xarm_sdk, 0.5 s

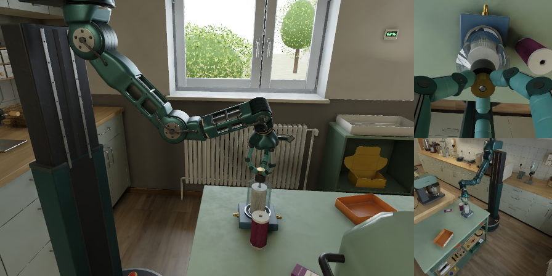R 558 210 219, 0 0 -100, -16 -99 0, 20, tips 0 -18 151, 16 9 151, -16 9 151. Base. Camera 680 -601 640, -35 87 -35, 93 38 0
arm.set_servo_cartesian([557.9, 209.6, 218.8, -179.9, 0.2, -9.3])
arm.set_gripper_position(116)
arm.move_thumb(0.0, -18.3, 151.2)
arm.move_index(15.7, 9.0, 151.4)
arm.move_middle(-16.4, 9.4, 151.2)
base.move(0.0, 0.0, 0.0)

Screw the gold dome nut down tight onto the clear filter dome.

arm.set_servo_cartesian([558.4, 208.7, 220.7, -180.3, 0.0, -19.9])
arm.set_gripper_position(102)
arm.move_thumb(0.0, 9.7, 133.2)
arm.move_index(-19.4, -10.0, 123.4)
arm.move_middle(17.7, -9.6, 124.2)
base.move(-0.1, 0.0, 0.0)
